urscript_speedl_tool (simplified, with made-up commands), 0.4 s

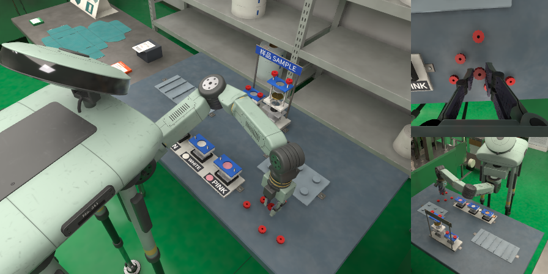R 215 838 478, 1 100 0, 63 0 -78, 23. Base. Camera 899, 0 73 68, 100 0 0

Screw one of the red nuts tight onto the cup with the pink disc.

speedl(in_tool([-0.002, -0.203, -0.112, 0.00, -0.01, -1.36]), a=5)
rq_move(222)
set_base([0.000, 0.000, 0.000])
